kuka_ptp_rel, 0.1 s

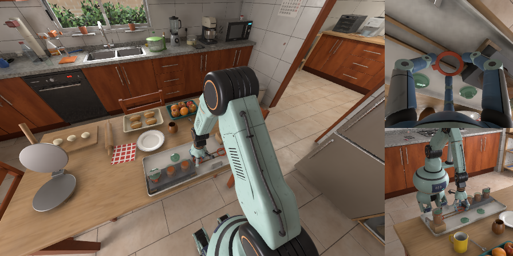R joints 4 36 117 3 18 -95, 413 -30 35, 1 1 -100, 3 100 1, 58, tips 0 -36 147, 32 18 146, -33 19 146. Torso joints 273. Base. Camera 46 176 763, 63 -29 -72, -42 -91 0

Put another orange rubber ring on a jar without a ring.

PTP_REL {A1 -0.21, A2 -2.92, A3 0.44, A4 -0.33, A5 2.39, A6 2.05}
GRIP(54.7)
